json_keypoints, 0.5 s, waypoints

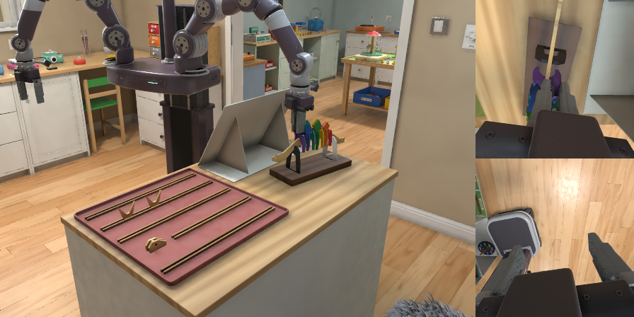R 322 -432 198, 0 0 -100, 0 -100 0, 94. L 63 631 171, -1 0 -100, -41 -91 0, 14. Base. Camera 1382 1152 650, -80 -46 -39, -50 87 0
{"right": {"points": [322.1, -431.8, 318.4, 321.9, -374.8, 198.4, 321.9, -488.8, 198.4]}, "left": {"points": [63.5, 630.8, 291.1, 55.7, 615.4, 171.2, 69.7, 646.1, 171.1]}, "base": [0.0, 0.0, 0.000]}

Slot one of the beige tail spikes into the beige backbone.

{"right": {"points": [322.7, -432.9, 317.7, 322.6, -375.9, 197.8, 322.6, -489.9, 197.7]}, "left": {"points": [70.8, 629.2, 316.1, 62.6, 613.5, 196.2, 76.4, 644.3, 196.0]}, "base": [0.2, -0.1, 0.000]}
